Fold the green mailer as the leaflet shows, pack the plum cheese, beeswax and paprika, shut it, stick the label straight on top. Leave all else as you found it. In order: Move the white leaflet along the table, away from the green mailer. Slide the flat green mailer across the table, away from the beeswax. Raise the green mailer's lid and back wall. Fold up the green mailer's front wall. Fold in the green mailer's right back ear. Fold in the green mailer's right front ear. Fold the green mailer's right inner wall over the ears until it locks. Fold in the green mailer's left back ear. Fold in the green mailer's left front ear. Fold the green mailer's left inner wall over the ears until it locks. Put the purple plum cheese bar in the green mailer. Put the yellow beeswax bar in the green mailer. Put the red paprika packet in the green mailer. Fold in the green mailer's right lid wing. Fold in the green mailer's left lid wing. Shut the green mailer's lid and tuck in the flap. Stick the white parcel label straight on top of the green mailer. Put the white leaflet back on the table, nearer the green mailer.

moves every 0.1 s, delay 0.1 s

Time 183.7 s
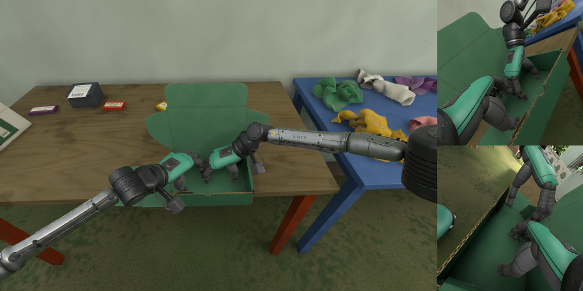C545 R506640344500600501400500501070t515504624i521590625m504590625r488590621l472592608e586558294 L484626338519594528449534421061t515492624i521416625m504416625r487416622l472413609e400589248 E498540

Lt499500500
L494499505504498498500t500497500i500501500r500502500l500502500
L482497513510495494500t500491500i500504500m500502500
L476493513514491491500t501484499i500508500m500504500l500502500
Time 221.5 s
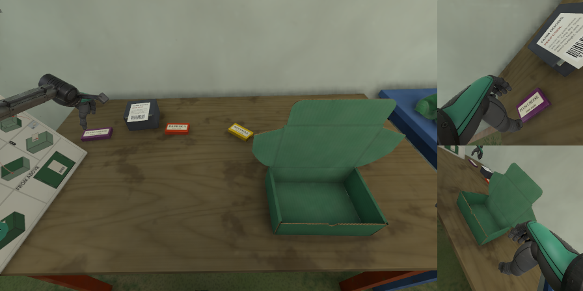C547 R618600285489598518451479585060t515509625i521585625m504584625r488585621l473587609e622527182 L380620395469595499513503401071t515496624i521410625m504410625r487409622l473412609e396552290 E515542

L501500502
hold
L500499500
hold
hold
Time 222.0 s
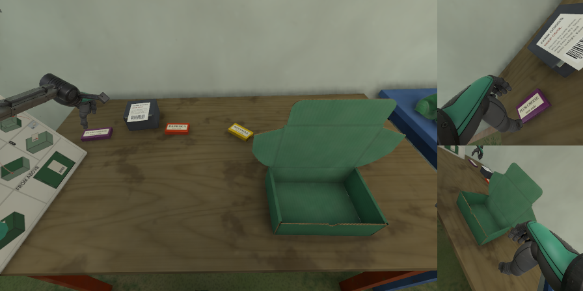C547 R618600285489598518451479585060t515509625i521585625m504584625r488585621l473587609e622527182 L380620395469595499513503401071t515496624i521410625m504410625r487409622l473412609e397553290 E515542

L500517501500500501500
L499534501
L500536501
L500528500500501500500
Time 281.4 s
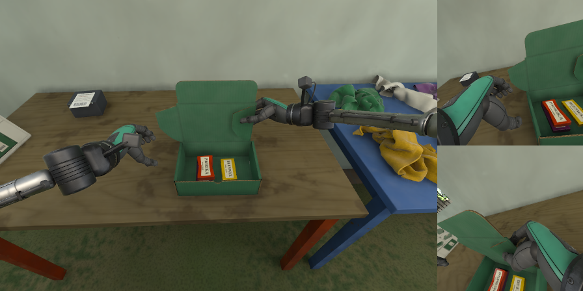C545 R524598373410541489490505599003t516532623i521549624m507550624r488555620l475550608e603544286 L457599342539584538530527409060t515491624i522416625m504416625r487415622l472413609e381561245 E500540

L465499534503490480500e499496499
R500509499i500487493m503490494l499501500 L474501541503490481500
Rm503490495l498501500 L481502547503489481500
L485503550502489481500
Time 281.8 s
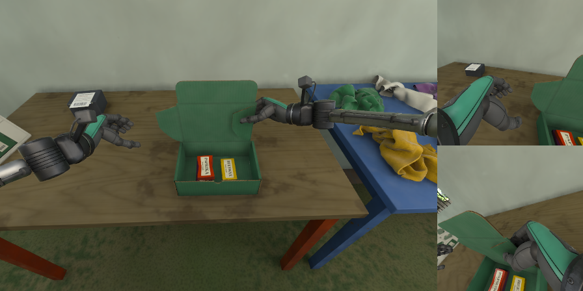C545 R523598373409541489490504599003t515531623i520549624m504550624r488555620l475551608e603544286 L442597356555568549550519416060t515491624i522416625m504416625r487415622l472413609e379558244 E500540

Ri498490495m498490494 L489503552502489481500
L493503551503490482500
L500503544502491486500e525525527
L507502534501494491500
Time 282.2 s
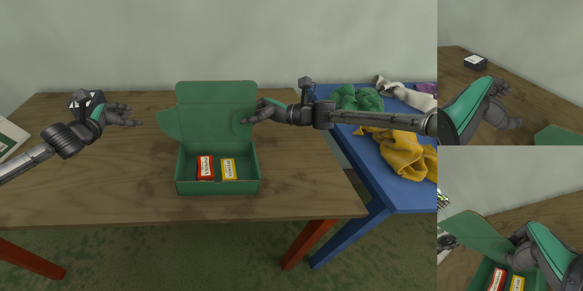C545 R524599373410541489490505599003t515531623i521549624m507550624r488555620l473552608e603544286 L437597378564549559566505425060t515491624i522416625m504416625r487415622l472413609e388571253 E500540

Ri499488495 L517501521501497495500
L525502509
L533502498
Ri501487493m498489494 L536502492
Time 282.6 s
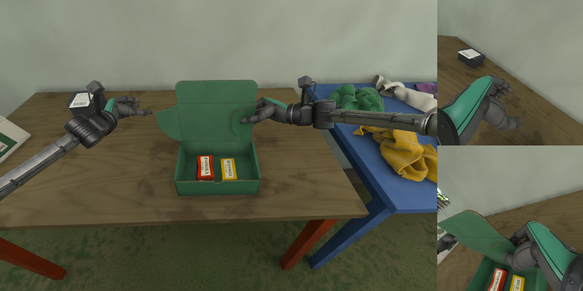C545 R523598373410541489490505599003t515531623i519549624m507549624r488555620l473552608e603544286 L442597387565542563570500428060t515491624i522416625m504416625r487415622l472413609e396578261 E500540

L524501493
L509500498
Rm503491495
hold
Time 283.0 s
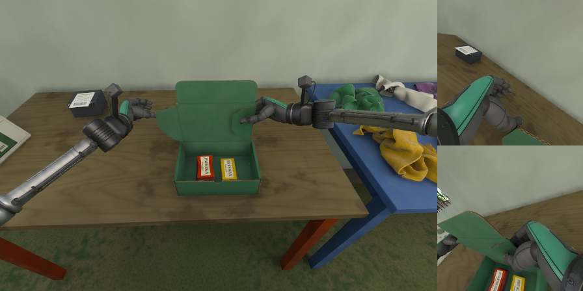C545 R523598373409541489490504599003t513531623i518548623m502549624r488554620l473552608e602544286 L452597385565542564570500429060t515491624i522416625m504416625r487415622l472413609e400582261 E500540

hold
hold
Rt497525490m500490494 L501502502
hold
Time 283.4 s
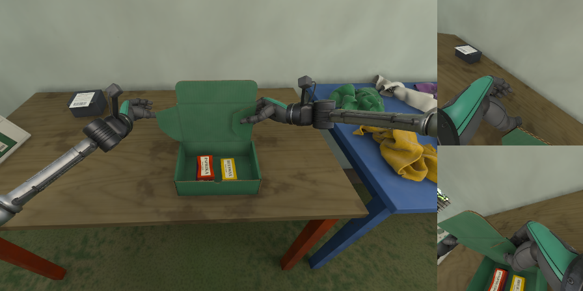C545 R523598373409541489490505599003t514531623i518549624m505550624r488554620l473552608e603544286 L452597385565542564570500429060t515491624i522416625m504416625r487415622l472413609e400582261 E500540

L501502502
Rm503491495 L500501502
hold
hold
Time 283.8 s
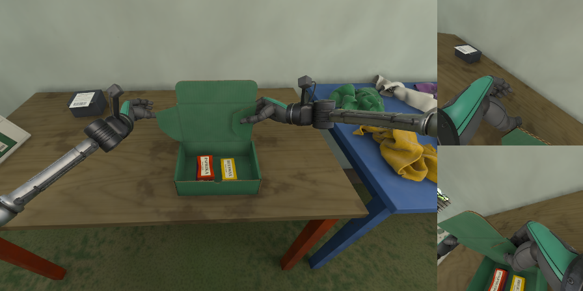C545 R523598373409541489490505599003t513531623i518548623m503550624r488554620l473552608e603544286 L452598385565542564570500429060t515491624i522416625m504416625r487415622l472413609e400582261 E500540

L501501490499498500500e495499493
Rt496525490m501490494 L503500479e492501485
L505500475e491501483
L505501478t499500500e491500485
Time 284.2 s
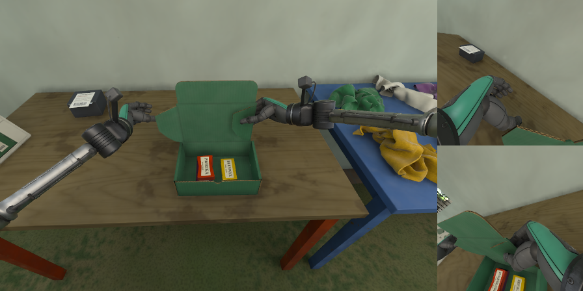C545 R523598373409541489490505599003t513531623i518548623m503549624r488554620l473552608e603544286 L453598379564542565571500430059t515490625i522416625m504416625r487415622l472413609e398583258 E500540

L506501482500503500500t499501500
L508501484500505500500
L511501486500508500500t499503499
L514501487500510500500
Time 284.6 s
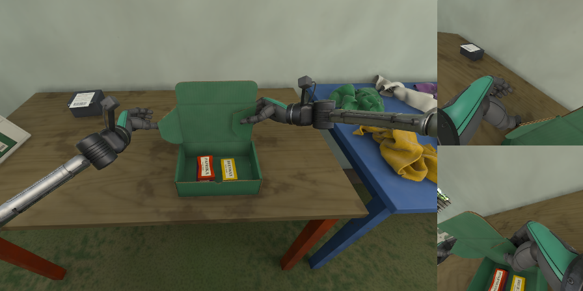C545 R523598372409541489490505599003t513531623i518548623m502549624r488554620l473552608e603544286 L456598371567542562568500427057t515488625i522416625m504416625r487415622l472413609e395582253 E500540

L517501491500512500500t499504499
L520501495500514500500
L522500499500517500500t500505500
L525500502500519500500t500506501
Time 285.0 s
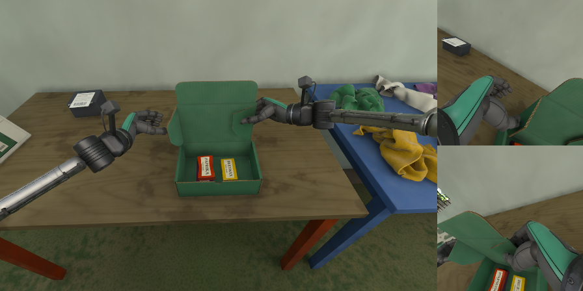C545 R523598373409541489490505599003t513531623i518548623m502549624r488554620l473552608e603544286 L464598367577542548553500415056t515487624i522416625m504416625r487415622l472413609e392578253 E500540

L526500506500520500500t500508501
Rt495526489i501488494 L525499509499520500500t501507501
L518498509500516500500
Ri500489495 L511499508500510500500t502502500
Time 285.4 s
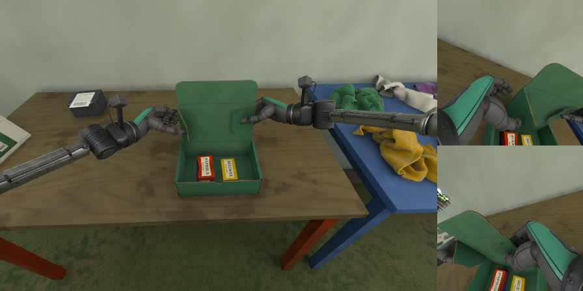C545 R523598373410541489490505599003t513531623i520548624m502550624r488554620l473552608e603544286 L474597368588542524526500404063t513494625i522416625m504416625r487415622l472413609e391567263 E500540

Ri499493497 L512500505499508500500t503500500
Ri499492496 L510500505499507500500t503498500
Rt496525490i501488494 L508500507500507500500
Ri500489495 L504500507500506501500t503497500
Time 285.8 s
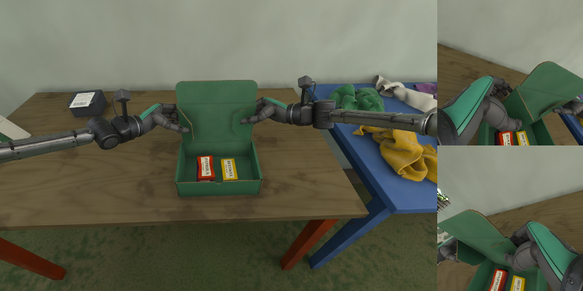C545 R523598373410541489490505599003t512532623i520549624m502550624r488555620l473552608e603544286 L479597369590541513515500401064t514495624i522416625m504416625r487415622l472413609e393551274 E500540

Ri498492497 Lt503496500
Ri496497499 L499500501t503495500
Ri497494497 Lt503494500
Ri499489495m503489494
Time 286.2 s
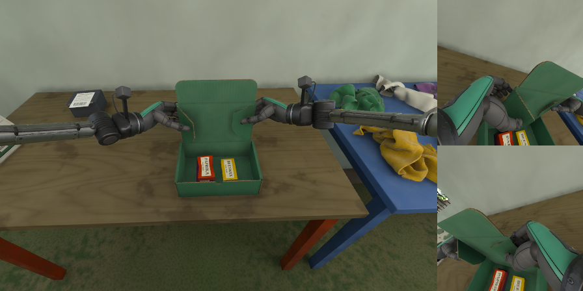C545 R523598373410541489490505599003t512533623i521550625m502550624r488555620l473552608e603544286 L479597370590542510510500401063t515494624i522416625m504416625r487415622l472413609e397541279 E500540

Lt502495500
L502501502500501500500t500498500i499504500m500504500r500504500l500505500
Rt498524491i498491496 L504500501500504500500t500499500i499505500m500505500r500505500l500506500
L506498501500507501500t499499500i500505500m500505500r500505500l500505500
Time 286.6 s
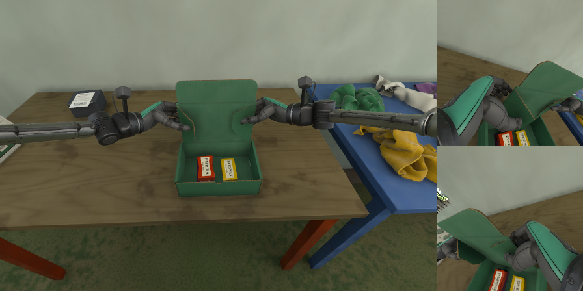C545 R523598373410541489490505599002t512532623i523549624m502550624r488555620l473552608e603544286 L480597370590542508509500400060t516493624i521418625m504418625r487417622l473417609e397541280 E500540

L507498501500508501500i500505500m500505500r500505500l500505500
L506499502499507500500t501500500i500505500m500505500r500505500l500506500
L505500503498505500500i500505500m500505500r500505500
L504499504498504500500i500505500m500505500r500506500l500505500
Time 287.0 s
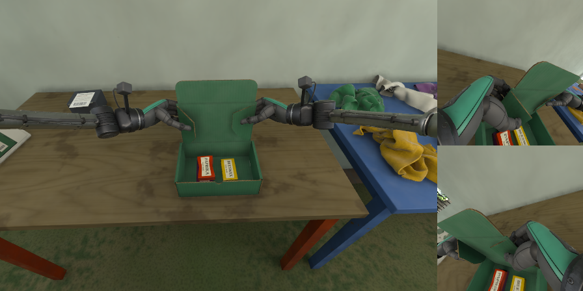C545 R523598373410541489490505599002t512532623i523549624m502550624r488555620l473552608e603544286 L482596370591542499498500400054t514493624i521425626m504424625r487424622l472424609e402534284 E500540

Rt499524490i497490495m503488493 L504499505498503500500i500505500m500505500r500506500l500505500e508498506
L504500506498503500500i500505500m500505500r500506500l500505500e507501505
L503500506498502500500i500505500m500505500r500506500l500505500
Ri499488494 L502500506498502500500i500506500m500505500r500506500l500505500
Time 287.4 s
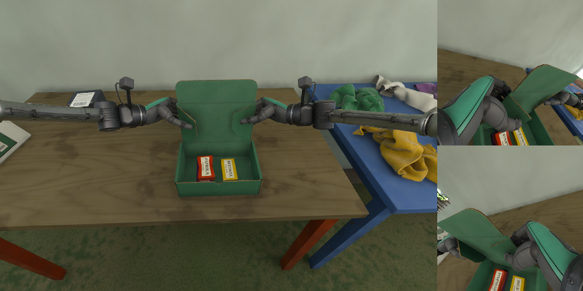C545 R524599373410541489490505599002t512533623i520550624m505550624r488555620l473552608e603544286 L483596371590542493493497400049t514495624i521431626m504430625r487431622l472430609e406533287 E500540

L502500505498502500500i500506500m500505500r500506500l500505500
L502500504i500506500m500505500r500506500l500505500e503502502
Ri501486494 L500500503499500500500i500506500m500505500r500506500l500505500e498505499
Li500506500m500505500r500506500l500505500
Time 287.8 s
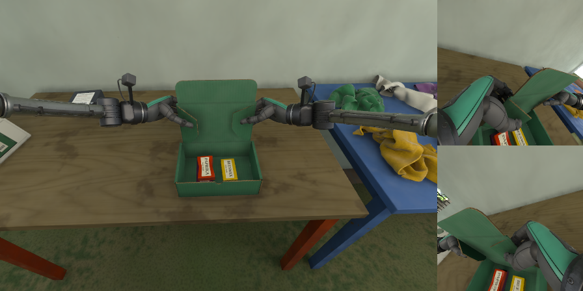C545 R523599373410541489490505599002t513533623i518550624m505550624r488555620l473552608e602544286 L484596373590542490491495401043t514495624i521438626m504437625r487439622l472436609e409532289 E500540

Li500506500m500505500r500506500l500505500
Ri502485493 Li500506500m500505500r500506500l500505500
Li500506500m500505500r500506499l500505500
Ri501487493 Li500505500m500505500l500505500
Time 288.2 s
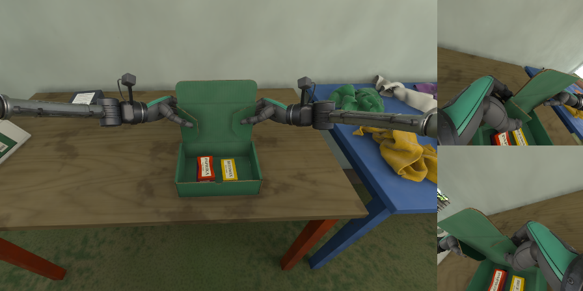C545 R524599373410541489490505599002t513532623i521549624m505550624r488555620l473552608e602544286 L484596373590542490491495401036t514495624i521445626m504443625r487446622l472442609e408533289 E500540

Ri498491495 Lm500505500r500502500l501504500
Lt501487500i500504498m500501499r500504500l501506500
Lt502476498i499509496m500502498
Rt498524490i499489495 Lt503465495i499513494m501504497l500503500
